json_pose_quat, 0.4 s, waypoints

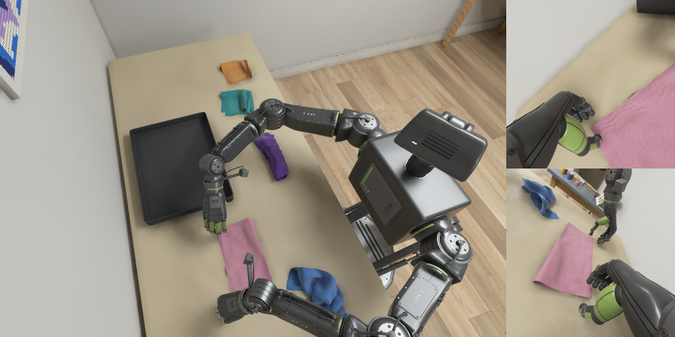R 583 -136 819, 2 11 -99, 27 96 11, 40, tips 15 19 124, 21 74 125, 4 74 125, -12 75 122, -27 77 110. L 620 124 805, -15 -4 -99, -98 14 15, 37, tips 15 -21 124, 21 -73 125, 4 -73 125, -13 -74 121, -27 -75 109. Base. Camera 618 275 1835, -18 -49 -85, -94 33 0
{"right": {"position": [0.583, -0.136, 0.819], "rotation": [0.002, 0.134, 0.989, 0.054], "gripper": 0.040, "thumb": [0.015, 0.019, 0.124], "index": [0.021, 0.074, 0.125], "middle": [0.004, 0.074, 0.125], "ring": [-0.012, 0.075, 0.122], "little": [-0.027, 0.077, 0.110]}, "left": {"position": [0.620, 0.124, 0.805], "rotation": [0.072, 0.656, -0.751, -0.036], "gripper": 0.037, "thumb": [0.015, -0.021, 0.124], "index": [0.021, -0.073, 0.125], "middle": [0.004, -0.073, 0.125], "ring": [-0.013, -0.074, 0.121], "little": [-0.027, -0.075, 0.109]}, "base": [0.000, 0.000, 0.000]}

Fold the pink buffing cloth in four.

{"right": {"position": [0.583, -0.136, 0.850], "rotation": [0.001, 0.134, 0.989, 0.054]}, "left": {"position": [0.623, 0.125, 0.849], "rotation": [0.054, 0.656, -0.752, -0.019], "gripper": 0.041, "thumb": [0.015, -0.019, 0.124], "index": [0.021, -0.075, 0.125], "middle": [0.004, -0.075, 0.125], "ring": [-0.013, -0.075, 0.121], "little": [-0.027, -0.077, 0.109]}}
